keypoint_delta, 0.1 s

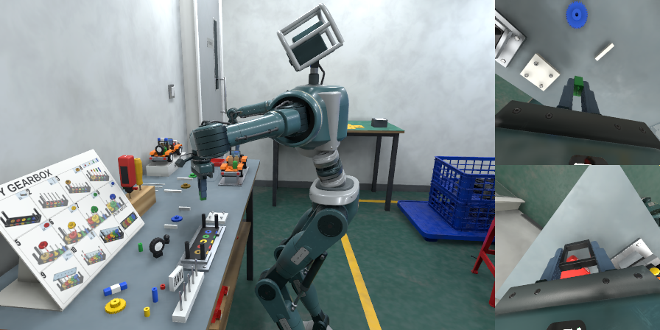R -84 422 1805, -1 100 1, 75 1 -66, 51. L -169 426 1113, 0 100 0, -44 0 90, 15. Base. Camera 1298, 0 27 96, 100 1 0

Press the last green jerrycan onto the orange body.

R500500500507501493492501506 L512489551509500486493500512 B500500500
